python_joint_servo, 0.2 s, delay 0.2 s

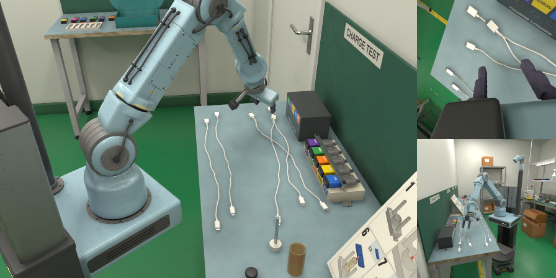R joints 12 38 18 109 20 9 -30, 635 49 909, 45 23 -86, 15 -97 -18, 55. Torso joints 506. Base. Camera -250 -754 1525, 53 65 -54, 76 -65 -3
arm.servo_j([0.212, 0.659, 0.306, 1.903, 0.345, 0.151, -0.527])
arm.gripper.move(0.055)
torso.move(0.506)
base.move(0.000, 0.000, 0.000)

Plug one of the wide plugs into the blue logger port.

arm.servo_j([0.244, 0.767, 0.378, 1.801, 0.171, 0.192, -0.724])
